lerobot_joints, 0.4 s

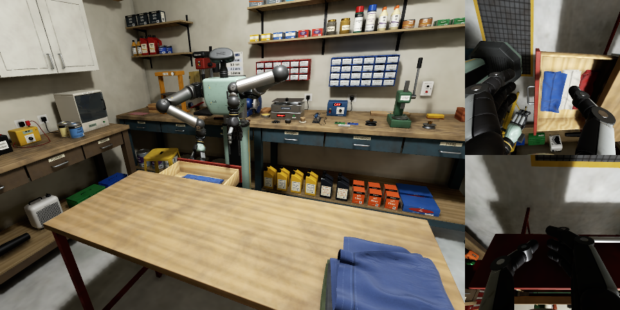R joints 82 18 -127 124 -67 -52 101, 387 -102 755, 42 0 -91, -8 100 -4, 13, tips 0 -16 145, 23 15 147, 0 15 146, -23 15 146. L joints 123 49 -120 128 -72 9 -16, 447 237 986, 9 -1 -100, 100 -1 9, 90, tips 0 55 145, 23 -53 147, 0 -53 147, -23 -53 147. Torso joints 725. Base. Camera 1758 846 1463, -84 -40 -37, -41 91 -5
{"right_j1.pos": 82.1, "right_j2.pos": 17.7, "right_j3.pos": -126.8, "right_j4.pos": 124.0, "right_j5.pos": -67.1, "right_j6.pos": -51.6, "right_j7.pos": 100.7, "right_grip.pos": 10, "right_thumb_x.pos": 0.0, "right_thumb_y.pos": -15.8, "right_thumb_z.pos": 144.6, "right_index_x.pos": 23.0, "right_index_y.pos": 14.5, "right_index_z.pos": 146.9, "right_middle_x.pos": 0.0, "right_middle_y.pos": 14.6, "right_middle_z.pos": 146.2, "right_ring_x.pos": -23.0, "right_ring_y.pos": 14.8, "right_ring_z.pos": 146.1, "left_j1.pos": 123.0, "left_j2.pos": 49.5, "left_j3.pos": -119.9, "left_j4.pos": 127.8, "left_j5.pos": -72.5, "left_j6.pos": 9.0, "left_j7.pos": -15.6, "left_grip.pos": 71, "left_thumb_x.pos": 0.0, "left_thumb_y.pos": 54.6, "left_thumb_z.pos": 145.1, "left_index_x.pos": 23.0, "left_index_y.pos": -52.8, "left_index_z.pos": 146.5, "left_middle_x.pos": 0.0, "left_middle_y.pos": -52.8, "left_middle_z.pos": 146.7, "left_ring_x.pos": -23.0, "left_ring_y.pos": -52.8, "left_ring_z.pos": 146.5, "t1.pos": 725.5, "forward.pos": 0.0, "left.pos": 0.0, "turn_left.pos": 0.0}

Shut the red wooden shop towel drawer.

{"right_j1.pos": 82.4, "right_j2.pos": 18.5, "right_j3.pos": -126.3, "right_j4.pos": 122.5, "right_j5.pos": -65.5, "right_j6.pos": -51.0, "right_j7.pos": 98.2, "right_grip.pos": 10, "right_thumb_x.pos": 0.0, "right_thumb_y.pos": -16.2, "right_thumb_z.pos": 144.8, "right_index_x.pos": 23.0, "right_index_y.pos": 14.4, "right_index_z.pos": 147.0, "right_middle_x.pos": 0.0, "right_middle_y.pos": 15.0, "right_middle_z.pos": 146.2, "right_ring_x.pos": -23.0, "right_ring_y.pos": 14.9, "right_ring_z.pos": 146.1, "left_j1.pos": 123.0, "left_j2.pos": 49.5, "left_j3.pos": -119.9, "left_j4.pos": 127.8, "left_j5.pos": -72.5, "left_j6.pos": 9.0, "left_j7.pos": -15.6, "left_grip.pos": 72, "left_thumb_x.pos": 0.0, "left_thumb_y.pos": 54.9, "left_thumb_z.pos": 145.0, "left_index_x.pos": 23.0, "left_index_y.pos": -53.3, "left_index_z.pos": 146.5, "left_middle_x.pos": 0.0, "left_middle_y.pos": -53.3, "left_middle_z.pos": 146.7, "left_ring_x.pos": -23.0, "left_ring_y.pos": -53.3, "left_ring_z.pos": 146.5, "t1.pos": 725.4, "forward.pos": 0.0, "left.pos": 0.0, "turn_left.pos": 0.0}
